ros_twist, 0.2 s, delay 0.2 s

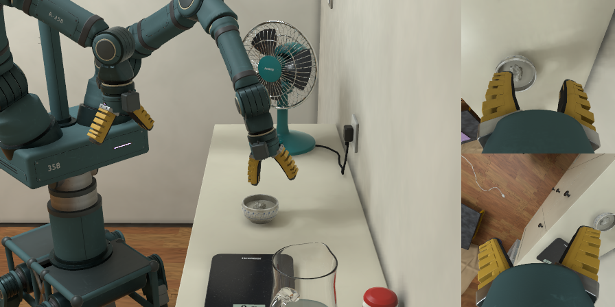R 539 -120 262, 0 0 -100, 0 100 0, 87. L 677 204 105, 21 14 -97, 81 52 25, 67. Camera 1635 -784 727, -69 62 -38, 67 74 -2

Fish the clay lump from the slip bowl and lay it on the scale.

right_twist: {linear: {x: 0.000, y: 0.000, z: 0.000}, angular: {x: 0.00, y: 0.00, z: 0.00}}
right_gripper: {position: 0.087}
left_twist: {linear: {x: 0.000, y: 0.000, z: 0.000}, angular: {x: 0.00, y: 0.00, z: 0.00}}
left_gripper: {position: 0.065}
